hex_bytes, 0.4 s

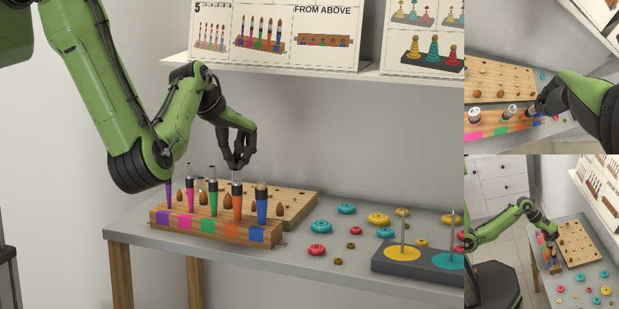R -10 532 1554, 0 100 0, 86 0 51, 0, tips 15 41 125, 24 51 126, 7 52 126, -10 41 66. Base. Camera 707, -1 31 95, 100 3 0

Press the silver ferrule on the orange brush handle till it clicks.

8057E48D77F7809792FFF80E8CB7A97E57A57D47F67A17CE8008007D8800800800
